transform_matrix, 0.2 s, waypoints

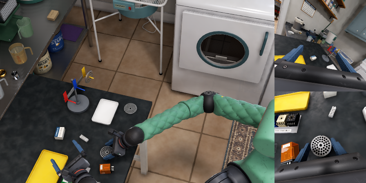R 613 486 17, 41 55 -73, 80 -60 0, 69. L 573 691 267, 100 3 -7, 5 -94 33, 110. Camera -304 826 1711, 53 -31 -79, -54 -84 -4
right matrix: 0.437 0.800 0.411 0.613 0.582 -0.600 0.549 0.486 0.685 -0.001 -0.728 0.017; gripper: 0.069
left matrix: 0.058 0.051 0.997 0.573 0.337 -0.941 0.028 0.691 0.940 0.334 -0.072 0.267; gripper: 0.110

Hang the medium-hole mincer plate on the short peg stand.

right matrix: 0.439 0.800 0.409 0.614 0.583 -0.600 0.547 0.487 0.684 -0.001 -0.730 0.017; gripper: 0.059
left matrix: 0.057 0.051 0.997 0.573 0.336 -0.941 0.028 0.691 0.940 0.334 -0.071 0.267
